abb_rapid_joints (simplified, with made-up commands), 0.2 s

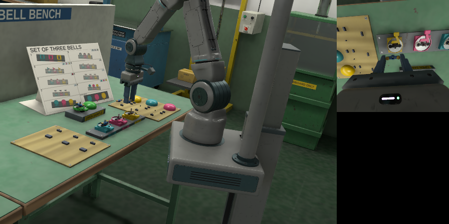R joints 42 20 1 126 -1 34 -17, 359 -258 81, 0 0 -100, 40 92 0, 41. Torso joints 482. Base. Camera 226 1330 595, -2 -95 -32, -99 -3 15
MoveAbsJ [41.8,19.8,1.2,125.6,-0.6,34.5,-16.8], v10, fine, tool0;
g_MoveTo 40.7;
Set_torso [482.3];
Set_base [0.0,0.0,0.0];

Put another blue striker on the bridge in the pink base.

MoveAbsJ [34.6,17.3,1.9,129.8,-0.9,32.7,-8.1], v300, fine, tool0;
g_MoveTo 31.8;
